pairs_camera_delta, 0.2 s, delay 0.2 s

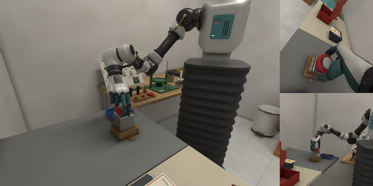R -70 63 579, -1 93 36, 36 34 -87, 82, tips 15 -2 125, 24 95 126, 6 95 125, -10 40 66, -22 39 59. Camera 387, 1 -94 -35

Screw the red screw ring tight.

position x=+1 y=+0 z=-1 rotation rx=-0.1 ry=-35.4 rz=-13.9 grip=-22 thumb thumb_x=+0 thumb_y=+11 thumb_z=+0 index index_x=+0 index_y=-11 index_z=+0 middle middle_x=+0 middle_y=-12 middle_z=+0 ring ring_x=+0 ring_y=+0 ring_z=+0 little little_x=+0 little_y=+0 little_z=+0
